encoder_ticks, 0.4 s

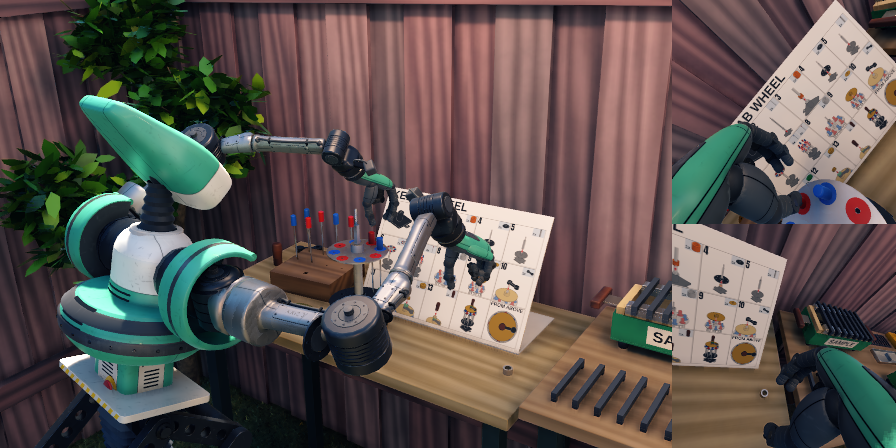R joints 111 84 -80 108 -103 75 -132, 541 -393 242, 5 16 -99, 94 -34 0, 45, tips 15 17 124, 24 76 125, 7 77 125, -10 40 66, -21 39 60. L joints 133 6 -104 72 87 -70 60, 613 -82 280, 4 3 -100, -99 14 -3, 30, tips 15 -24 125, 24 -69 125, 6 -69 125, -10 -40 66, -21 -39 60. Torso joints 168. Base. Camera -529 -1230 888, 61 70 -36, 74 -67 -5
3316,3004,1138,3278,875,2900,546,45,15,17,124,24,76,125,7,77,125,-10,40,66,-21,39,60,3558,2115,865,2871,3040,1253,2732,30,15,-24,125,24,-69,125,6,-69,125,-10,-40,66,-21,-39,60,168,0,0,2048

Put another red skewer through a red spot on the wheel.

3315,3004,1137,3278,874,2899,546,45,15,16,124,24,76,126,7,77,125,-10,40,66,-21,39,60,3498,2150,869,2730,3067,1300,2537,30,15,-25,124,24,-69,125,6,-70,125,-9,-40,66,-21,-39,60,168,0,0,2048
